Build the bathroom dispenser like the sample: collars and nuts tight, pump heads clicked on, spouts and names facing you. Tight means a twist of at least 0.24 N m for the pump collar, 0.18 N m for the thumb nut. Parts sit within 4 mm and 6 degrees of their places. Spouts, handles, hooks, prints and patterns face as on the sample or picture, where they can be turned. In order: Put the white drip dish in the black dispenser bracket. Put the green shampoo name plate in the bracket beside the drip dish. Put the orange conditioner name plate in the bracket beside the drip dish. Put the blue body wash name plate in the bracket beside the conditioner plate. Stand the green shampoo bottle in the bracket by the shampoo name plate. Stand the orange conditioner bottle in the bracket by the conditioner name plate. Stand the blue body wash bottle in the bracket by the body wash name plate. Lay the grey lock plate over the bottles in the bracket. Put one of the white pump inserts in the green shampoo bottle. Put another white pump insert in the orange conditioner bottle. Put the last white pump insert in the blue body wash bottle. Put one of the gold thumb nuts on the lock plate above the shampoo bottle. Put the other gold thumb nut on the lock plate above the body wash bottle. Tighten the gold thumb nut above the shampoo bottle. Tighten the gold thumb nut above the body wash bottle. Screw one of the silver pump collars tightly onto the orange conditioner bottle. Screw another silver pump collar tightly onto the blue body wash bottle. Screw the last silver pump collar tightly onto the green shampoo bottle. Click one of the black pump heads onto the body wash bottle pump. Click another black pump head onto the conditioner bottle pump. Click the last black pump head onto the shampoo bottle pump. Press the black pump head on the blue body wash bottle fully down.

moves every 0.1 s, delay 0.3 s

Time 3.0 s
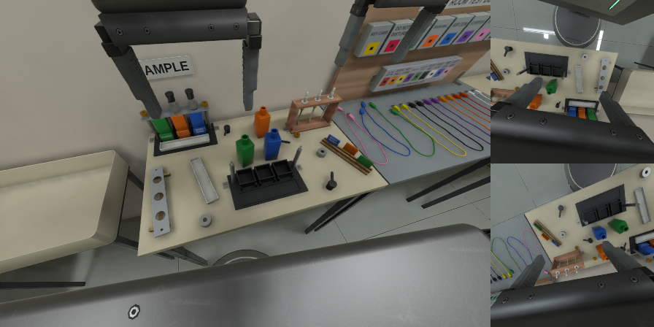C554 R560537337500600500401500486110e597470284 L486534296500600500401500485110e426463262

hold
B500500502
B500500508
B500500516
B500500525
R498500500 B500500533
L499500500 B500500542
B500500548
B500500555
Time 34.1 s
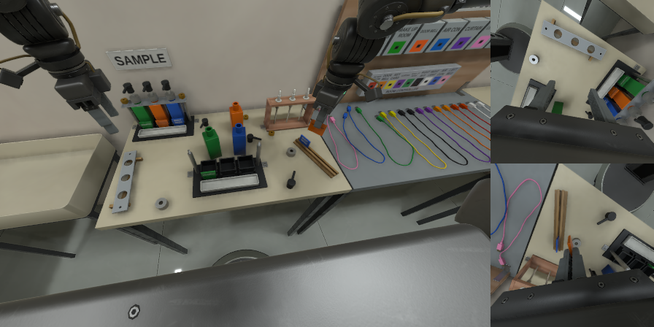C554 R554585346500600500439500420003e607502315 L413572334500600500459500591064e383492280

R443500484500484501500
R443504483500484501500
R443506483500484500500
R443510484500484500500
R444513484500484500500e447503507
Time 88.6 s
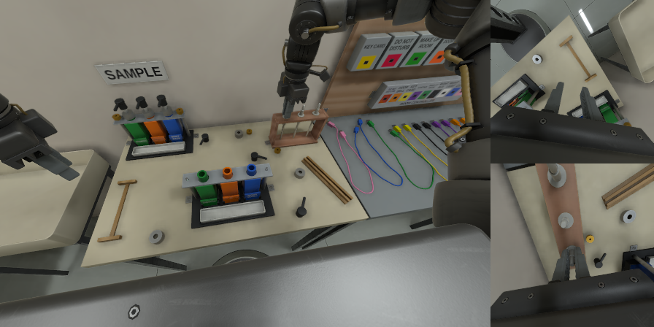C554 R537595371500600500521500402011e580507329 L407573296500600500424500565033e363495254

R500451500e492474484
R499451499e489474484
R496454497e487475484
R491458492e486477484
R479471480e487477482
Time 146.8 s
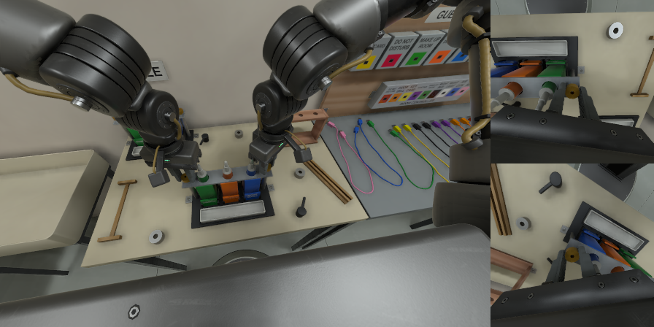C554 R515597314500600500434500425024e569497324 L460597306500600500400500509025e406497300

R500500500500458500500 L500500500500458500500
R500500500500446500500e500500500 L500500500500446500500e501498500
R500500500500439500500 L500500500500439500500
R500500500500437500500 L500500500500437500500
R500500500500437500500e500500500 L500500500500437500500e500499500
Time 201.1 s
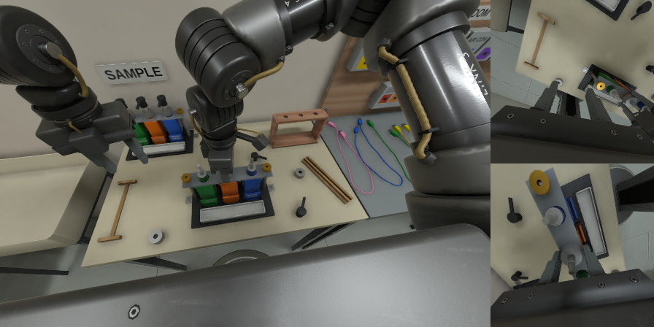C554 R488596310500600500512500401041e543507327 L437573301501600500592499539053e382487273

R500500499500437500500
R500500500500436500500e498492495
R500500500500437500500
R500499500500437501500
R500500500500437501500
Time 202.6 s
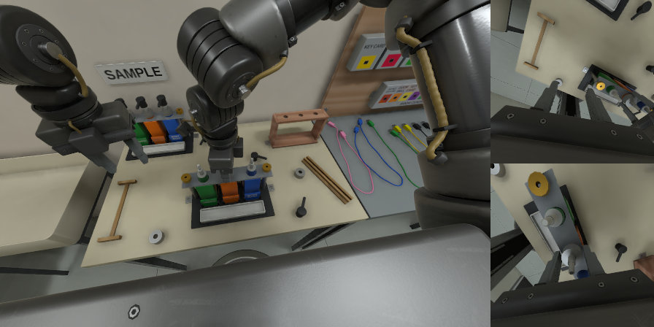C554 R488596310500600500490500600041e542497321 L437573301501600500592499539053e382487273

R501500500500437500500
R500500499500437500500e498493494
R500500500500437500500
R500500500500439500500
R500499500500448500500
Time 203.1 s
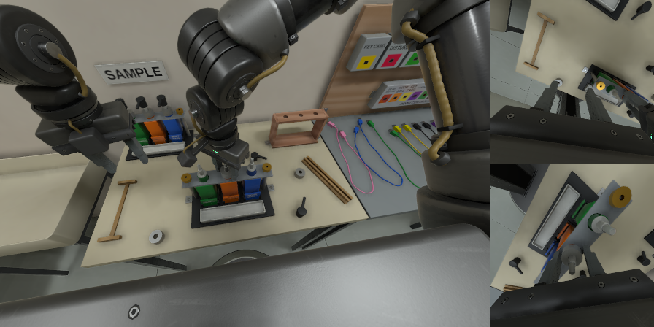C554 R488596310500600500409500542041e541494319 L437573301501600500592499539053e382487273

R500499500500461500500e499494495
R500500500500478500500
R500500500500491500500
hold
hold
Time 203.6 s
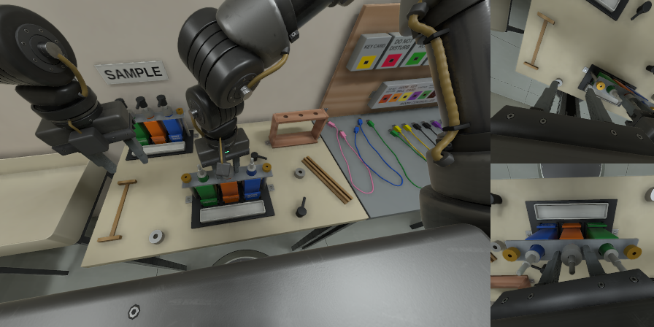C554 R488596310500600500408500461041e540492317 L437573301501600500592499539053e382487273

R500500500500511500491
R500500500500524500500
R500500500500540500500
R501500500500551500500
R501500500500558500500e502505505
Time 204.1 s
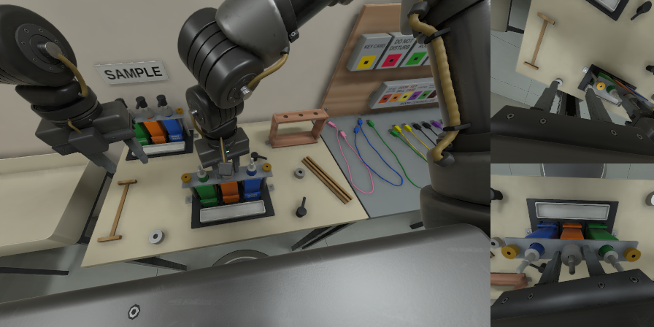C554 R488596310500600500407500464040e540491316 L437573301501600500592499538053e382487273

R501500500500557500496
R501500500500546500500
R500500499500532500500
R500500499499523500500
R500500499499520500500
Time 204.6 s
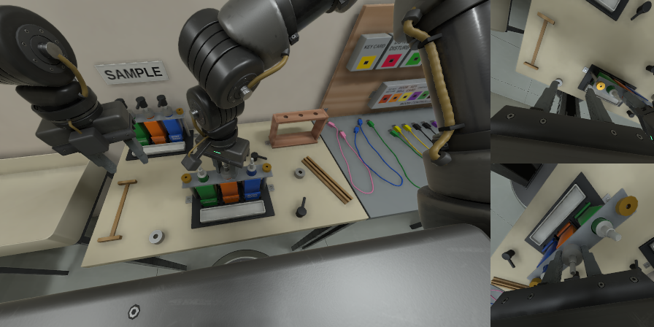C554 R488596310500600500411500546034e541494319 L437573301501600500592499539053e382487273

R500500500499519500500
R500500500500522499500e499500500
R500500499500534499500
R501500499500548500500
R501500499499557500500e502505504
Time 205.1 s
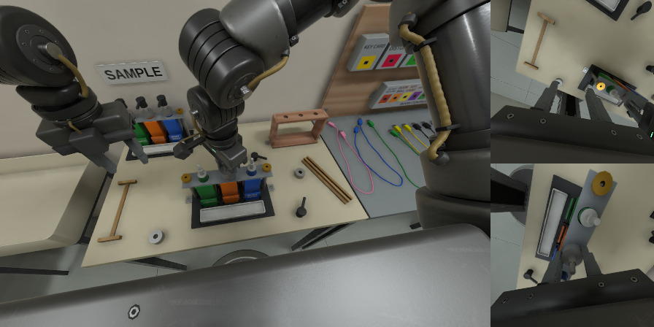C554 R488596310500600500435500576034e542496320 L437573301501600500592499538053e382487273

R501500500499560500500
R500500500499559500500
R500500499500560500500
R500500499499560500500
R500500499499560500500e501506504
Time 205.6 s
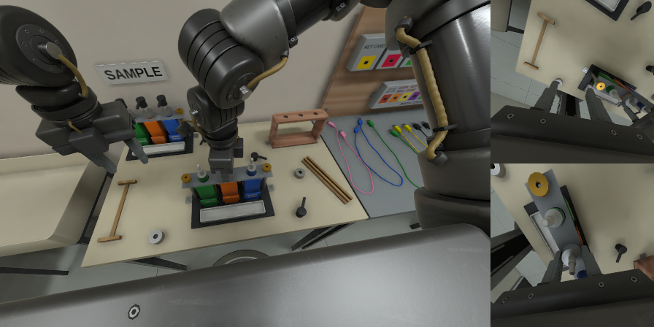C554 R488596310500600500511500599034e542497321 L437573301501600500592499539053e382487273

R500500500499560500500
R500500500500560500500
R500500500500560500500
R500500500500559500500e501505503
R500500500500549500500
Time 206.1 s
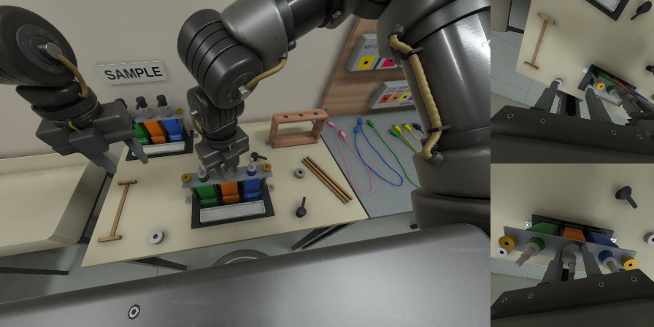C554 R488596310500600500589500546034e543500324 L437573301501600500592499538053e382487273

R500500500500538500500
R499500499500531501500
R499500499500528501500
R499500500500522501500
R500500500500500500500
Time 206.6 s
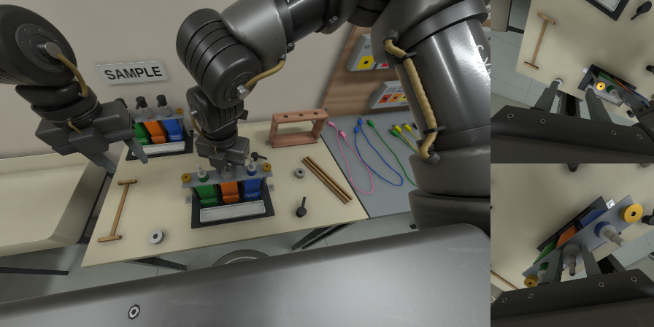C554 R488596310501600500595499468034e543503325 L437573301501600500592499538053e382487273

hold
hold
hold
hold
R500500500500502500505
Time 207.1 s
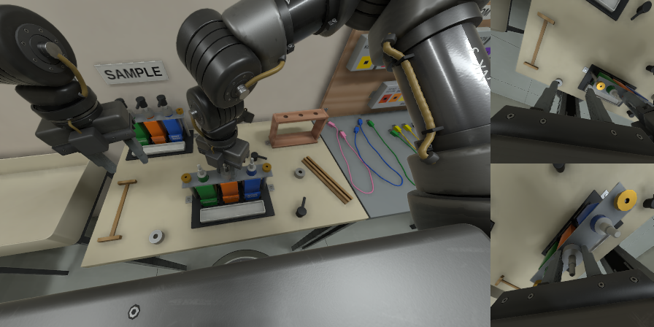C554 R488596310500600500589500455034e543504326 L437573301501600500592499539053e382487273

R500500500500510500500
R500500500500519500500
R500500500500516500500
R500500499500509500500
hold
hold
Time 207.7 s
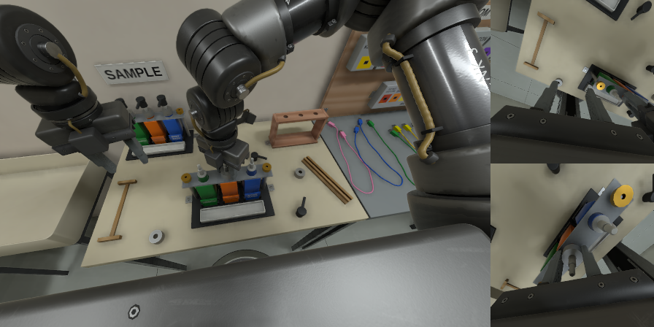C554 R488596310500600500584500446034e543504326 L437573301501600500592499539053e382487273

hold
R500500500500502500510
R500500500500501500509
hold
hold
hold
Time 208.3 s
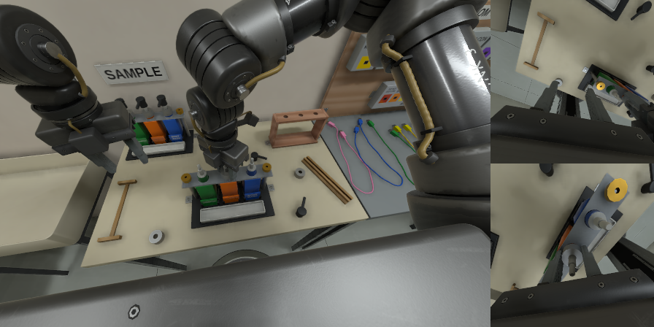C554 R488596310500600500580500440034e543505326 L437573301501600500592499538053e382487273

hold
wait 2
R500490500 L497497500500493500500
R501479500 L492494501500484500500
R501466500500499500500 L485493503500473500500
R502460500500494500500e512472484 L478495504500466500500
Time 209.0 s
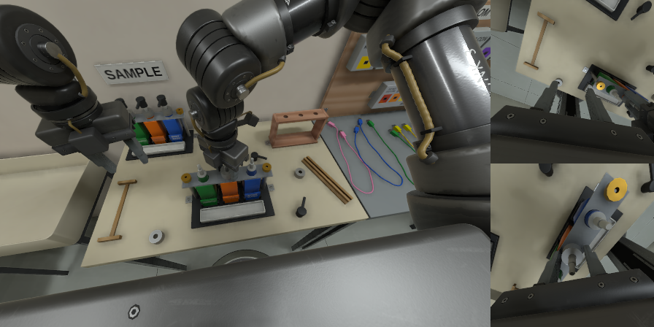C554 R488596310500600500580500440043e543505326 L437573301501600500592499538053e382487273

R509460503500478500500e519470483 L476499504500464500500
R519465505500462500503 L479502503499468500500
R529472509500452500500 L486505503499475501500
R536479511500449500500 L492506502500483501500
R539484513500448500500 L497504501500491501500
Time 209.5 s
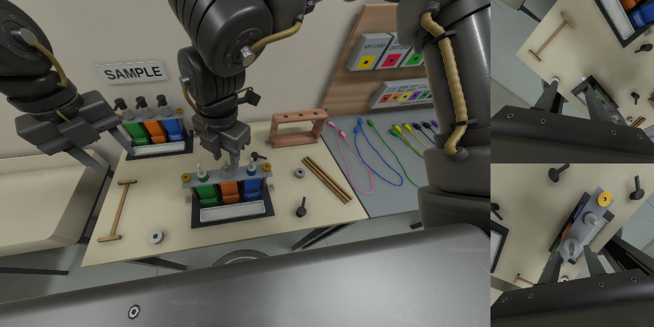C554 R489582310500600500586500448043e548495321 L430571302501600500568499573053e377488269

R540487512500448499504e541490491
R540488512500448499500e541491490
R541490512500447499500e541493489 L500500500
R541492513500447500500e541497490
R540496513500449500500e539499491
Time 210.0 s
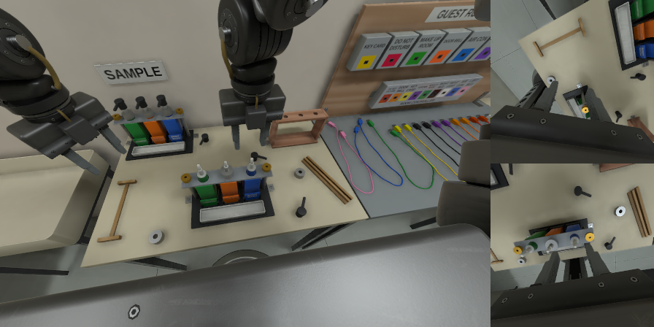C554 R505572315500600500596500527050e566488317 L425573303500600500547500588053e374490268

R536501511500454500500e533503494
R530506509500460500503e526505496
R519510506500469500500
R510511503500478499500
R503508501500488499500
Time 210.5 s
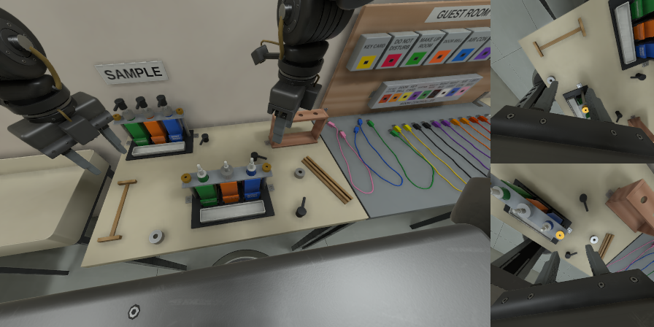C554 R524569321500600500545500589050e585486312 L425573303500600500547500588053e374490268

hold
hold
hold
hold
hold
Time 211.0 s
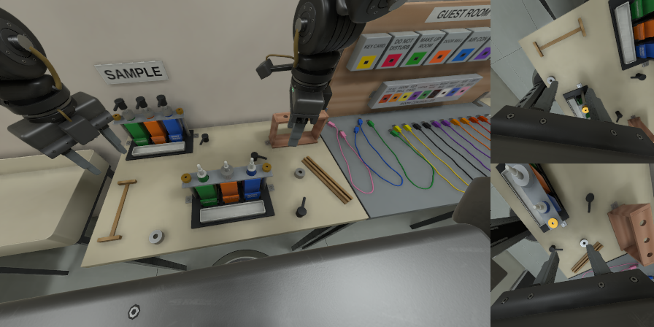C554 R529573323500600500514500599053e590489313 L425573303500600500547500588053e375490268

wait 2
R500500501 L500500501 B499500500
R500500503 L500500503 B497500500
R499500505 L499500505e502498500 B495500500
R499500506 L499499506 B493500500
R499500508 L499499508 B492500500
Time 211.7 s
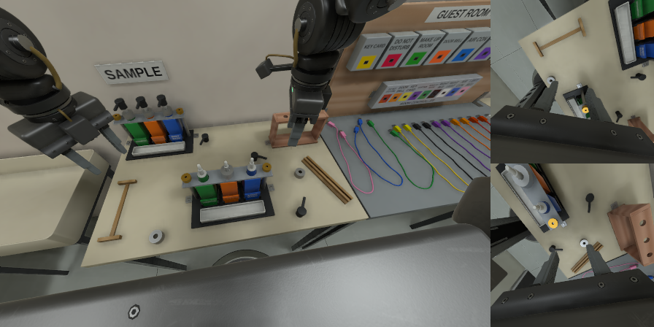C554 R529573323501600500514500599053e589489313 L425573303500600500547500588053e375490268

R499500510 L499500510 B490500500
R498500512 L498500512 B489500500
R498500513 L498500513 B488500500
R498500513 L498499513 B487500500
R498500515 L498500515 B486500500
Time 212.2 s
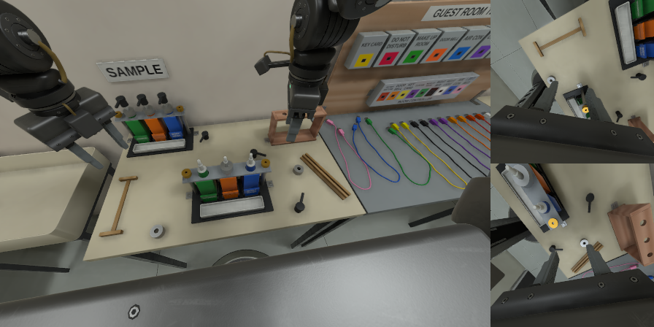C554 R528573327501600500514500599053e588489314 L425573307500600500547500588053e376490270

R498500516 L497500516 B485500500
R497499517 L497500517 B484500500
R497500518 L497500518 B483500500
R497500518 L498500518 B483500500
R498500518 L498500518 B482500500
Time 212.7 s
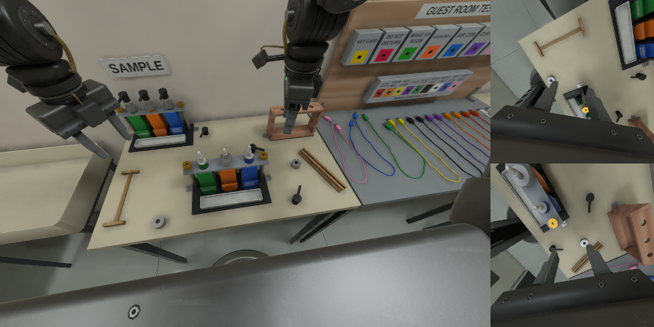C554 R527573334500600500514500599053e586490316 L424573314500600499547501588053e377491274

R497500518 L497500518 B482500500
R497500518 L497500519e508498507 B482500500
R497499518 L497500518 B483500500
R498499518 L498500518 B483500500
R498500518 L498500518 B484500500
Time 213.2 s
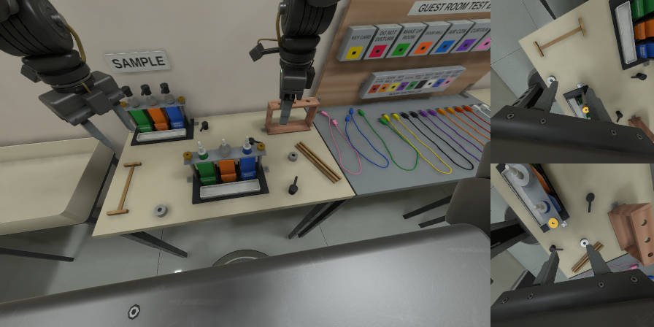C554 R526573342501600500514500599053e582491318 L422573323500600499547500588053e380491278

R498501517 L498500517 B484500500
R497500516 L497499516 B485500500
R498500515 L497500515 B486500500
R498499513 L498500513 B487500500
R498500513 L499500512 B488500500
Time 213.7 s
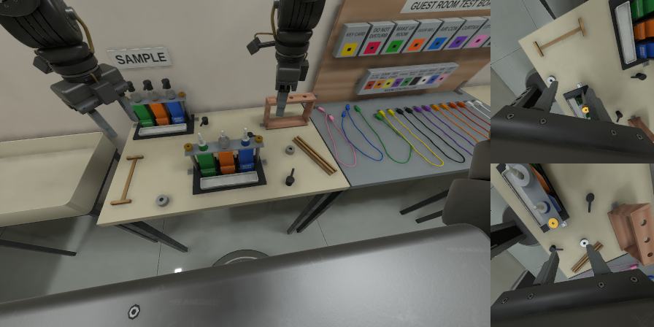C554 R525573351501600500514500599053e578492320 L421573331500600499547500588053e384491282

R498500512 L499500511 B489500500
R499500510 L498500510 B491500500
R499500508 L498500508 B493500500
R499500506 L499500507 B495500500
R499501505 L500500505 B496500500
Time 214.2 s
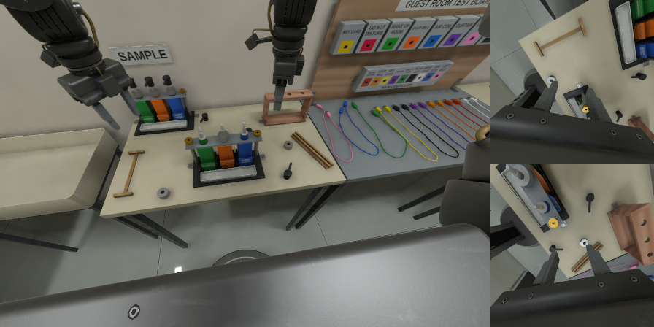C554 R524573357501600500514500599053e574493321 L420573337500600500547500588053e387492285

B497500500
R500500501 L500500501
hold
hold
hold
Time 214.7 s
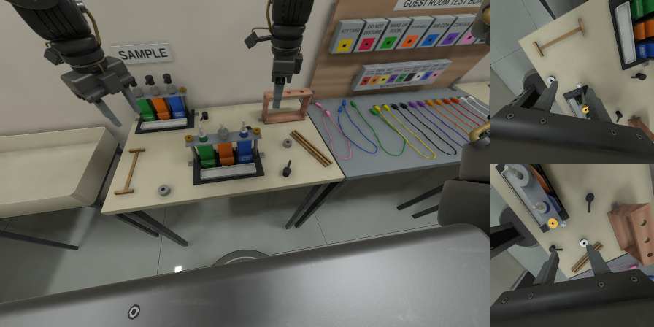C554 R523573360501600500514500599053e572494321 L420573340500600500547500588053e389493286

hold
hold
R506508501e504501500 L502505494
R512518504 L505513487
R521533506 L508525479
R525544508 L511534474
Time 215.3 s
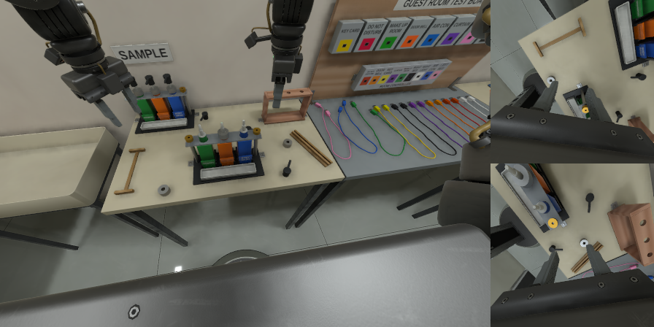C554 R523573360501600500514500599053e572494321 L420573340500600500547500588053e389493286

R528552508 L512541470
R528554509 L512543469
R527555508 L511545469e490519507
R525554507 L511545470
R520551506 L511546471
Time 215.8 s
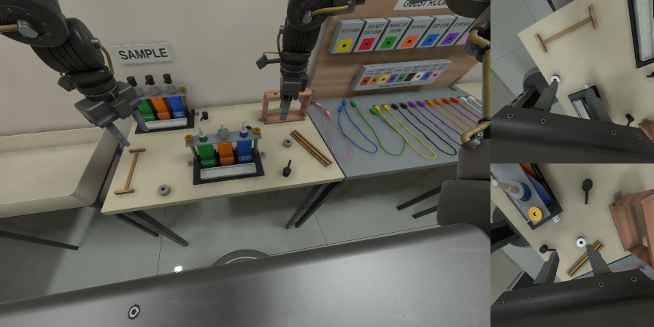C554 R532588362501600500514500599053e580502326 L424585330500600500547500588053e383498287

R516546505501500501500 L510546473
R509536503 L508543478
R505525501 L505538484
R501513500 L504530491
L502521496
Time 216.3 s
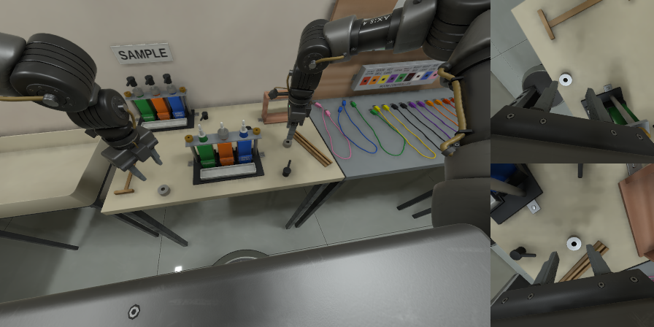C554 R543613366500600500514500599053e587517331 L429607316500600500547500588053e380509292

L500511499
hold
hold
hold
R499509500
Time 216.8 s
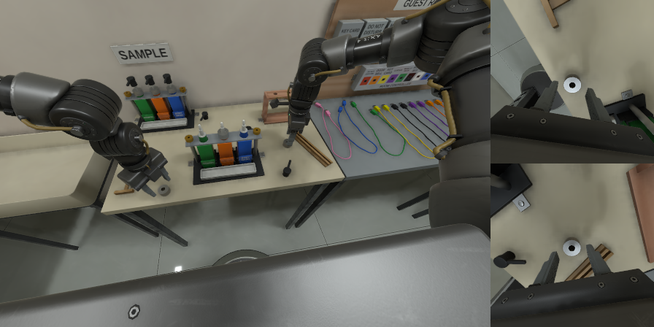C554 R545620366500600500514500599053e589522332 L431620312500600500547500588053e381519297

R499518500e500517505 L500500500
R500522499e502523506
R500518500e501520505
R501511500e500512503
hold
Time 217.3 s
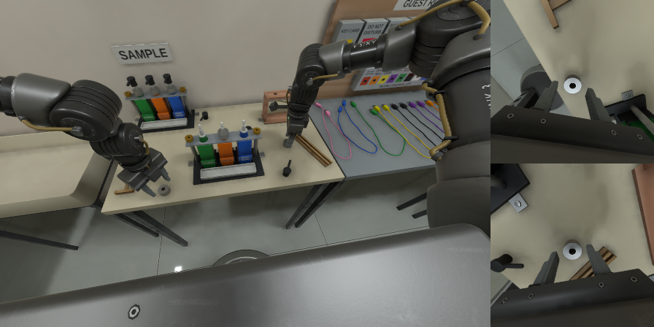C554 R544624366500600500514500599053e588524334 L430620312500600500547500588053e380519297

R500500500500500500500
R500500500500500500478
hold
hold
R500500499
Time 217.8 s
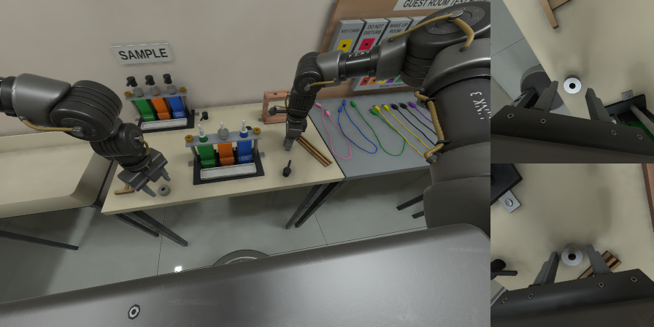C554 R544628366500600500514500599053e589530335 L430620312500600500547500588053e380519298

hold
hold
R500500500500500500496
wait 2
R499488500500496500500
R497476499500490500500
R491460497500480500500
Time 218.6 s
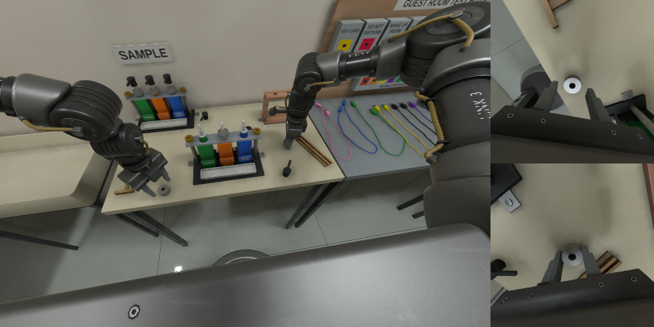C554 R544628366500600500514500599034e589530335 L430620312500600500547500588053e380519297

R483451493500472500500
R474446490500467500500
R467448488500465499500
R462452487500465499500
R459454486499464500500
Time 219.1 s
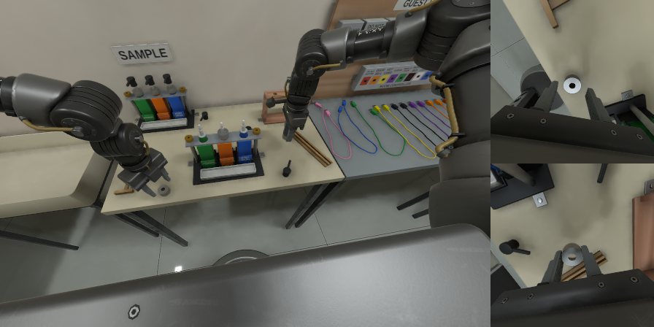C554 R540613364500600500486500599034e588521332 L430620312500600500547500588053e380519297

R457457484499465500500
R456458483500464500500
R455461483500465500500
R454462484500465500500e461471482
R456469484500468500500e461476483
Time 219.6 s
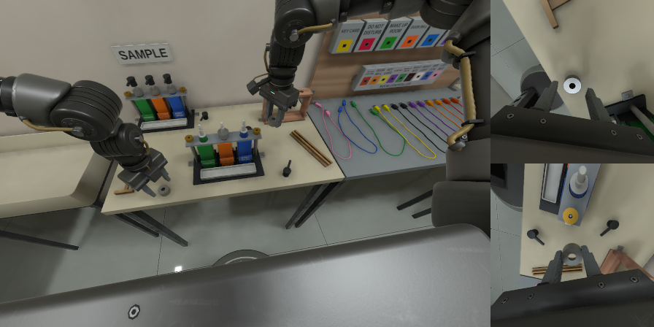C554 R522591358500600500434500575034e575504328 L430620312500600500547500588053e380519297

R460479485500472500500e465483485
R472495489500480500500
R485507495499488501500
R496510499499494501500
hold
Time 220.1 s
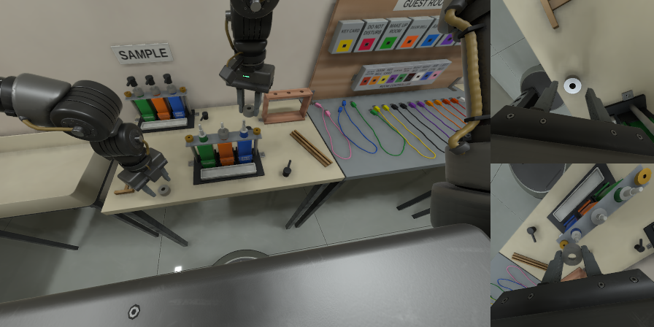C554 R501576350501600500405501531034e557492320 L431620312500600500547500588053e381519298

hold
hold
hold
hold
R500507501
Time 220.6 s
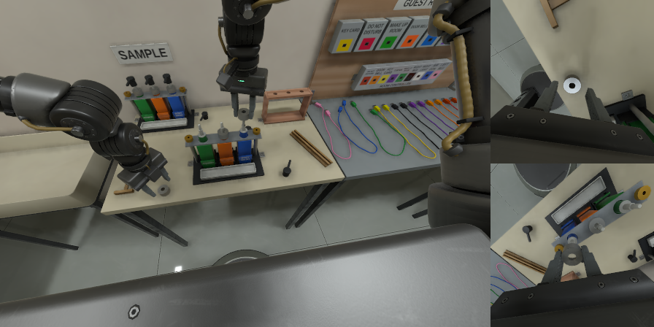C554 R499579349500600499403500523034e554493320 L430620312500600500547500588053e380519297

R499513501
R499519500
R499520500
R500522500
R501521500
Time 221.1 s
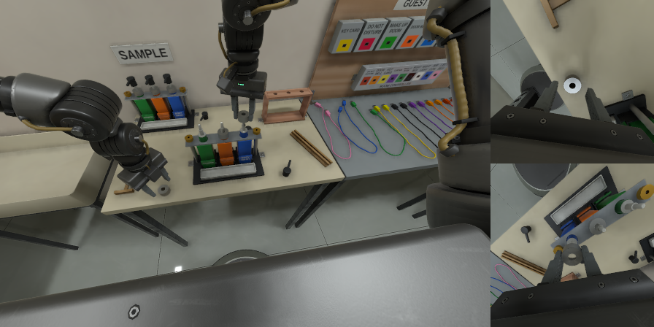C554 R499582350500600500403500524034e554494322 L430620312500600500547500588053e380519297

R501518500
R500514500
R500511500
R500509499
R500505500
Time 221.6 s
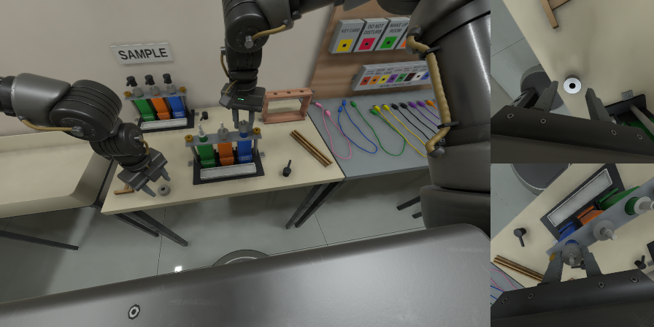C554 R499591350500600500403500524034e553500325 L430620312500600500547500588053e380519297

hold
hold
hold
R500501500500512500508
R500501500500525500500
